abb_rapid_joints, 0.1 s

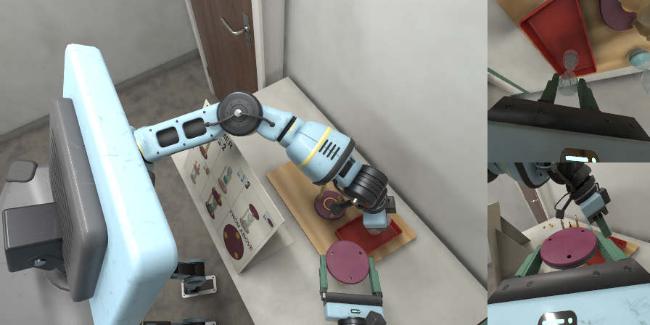R joints 77 30 -50 89 -63 44 122, 580 -10 176, 16 98 -14, 99 -17 -1, 95. L joints 130 11 -125 60 -73 50 32, 713 101 110, 40 -10 -91, 24 97 0, 36. Torso joints 421. Base. Camera 402 -124 886, -4 50 -86, 99 -9 -10
T_ROB_R: MoveAbsJ [76.8,29.8,-49.8,88.8,-63.4,44.2,121.9], vmax, fine, tool0;
T_ROB_R: g_MoveTo 94.5;
T_ROB_L: MoveAbsJ [130.2,10.7,-125.2,60.0,-73.2,50.0,32.5], vmax, fine, tool0;
T_ROB_L: g_MoveTo 35.6;
Set_torso [420.8];
Set_base [0.0,0.0,0.0];

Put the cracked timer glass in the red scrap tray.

T_ROB_R: g_MoveTo 84.0;
T_ROB_L: g_MoveTo 53.6;
